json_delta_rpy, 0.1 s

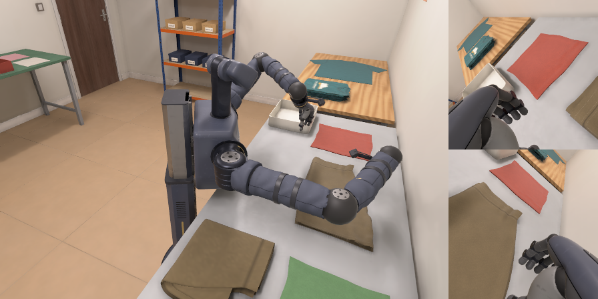R 614 -133 123, 0 0 -100, 46 89 0, 48, tips 15 15 125, 21 78 126, 4 78 125, -13 78 122, -27 80 109. L 460 203 203, 0 0 -100, -71 -70 0, 47, tips 15 -15 124, 21 -78 125, 4 -78 125, -13 -78 122, -27 -80 110. Base. Camera -15 -942 819, 7 84 -54, 100 -7 2

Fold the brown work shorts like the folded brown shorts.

{"right": {"position": {"x": 0.1, "y": 0.0, "z": -3.2}}, "left": {"position": {"x": -1.7, "y": -16.1, "z": -5.1}, "rotation": {"roll": -0.4, "pitch": -0.3, "yaw": 1.0}, "grip": 0.50}}
